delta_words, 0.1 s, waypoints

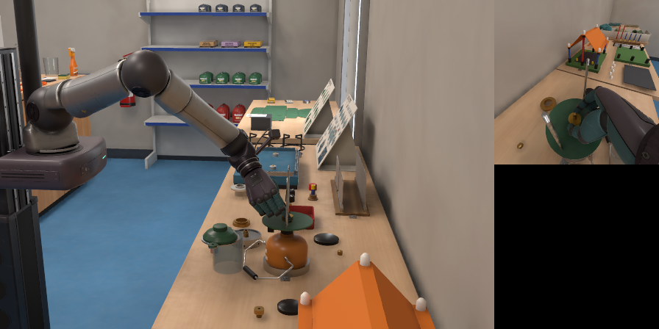R 100 488 1299, 57 82 2, 3 0 -100, 12, tips 15 28 124, 15 66 126, 6 44 67, -10 42 60, -21 40 54. Base. Camera 632, 0 27 96, 100 0 0

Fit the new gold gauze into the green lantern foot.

R down 1 tipaway 0 open 1t500498500i500501500m500500500r500500500l500500500 B500500500
